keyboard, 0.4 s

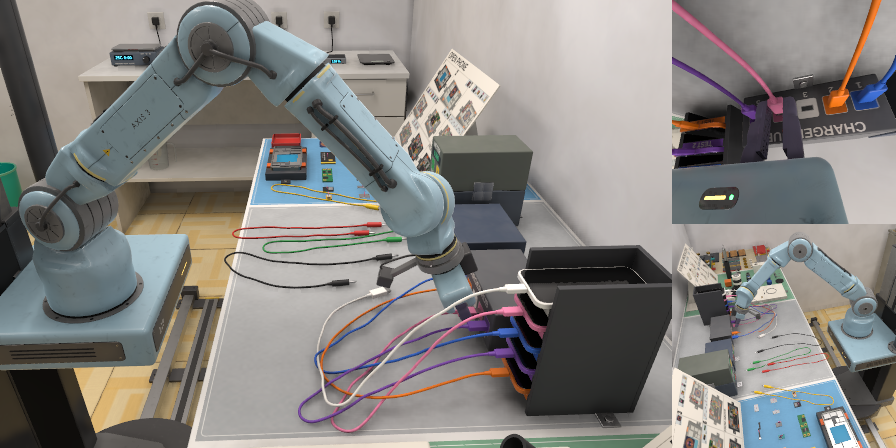R 192 489 629, 42 91 2, -4 0 100, 14. Base. Camera 532, 0 48 87, 100 0 0

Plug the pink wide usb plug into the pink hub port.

> d13 x14
